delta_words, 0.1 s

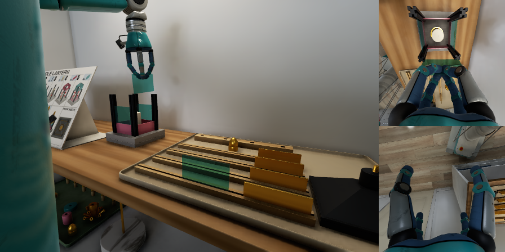R 369 -66 -113, 0 100 0, -15 0 99, 126, tips 0 -73 123, 72 0 123, 0 72 123, -72 0 123. L -155 -45 586, 6 99 10, -24 -8 97, 2, tips 0 8 123, 8 0 122, 0 -8 123, -8 0 123. Base. Head 51 12. Camera 984, 0 21 98, 100 0 0

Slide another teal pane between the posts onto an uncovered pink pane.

R right 0 L left 2 down 7 near 4 tipaway 0 close 2t500488493i485500491m500517490r517500490 B500500500
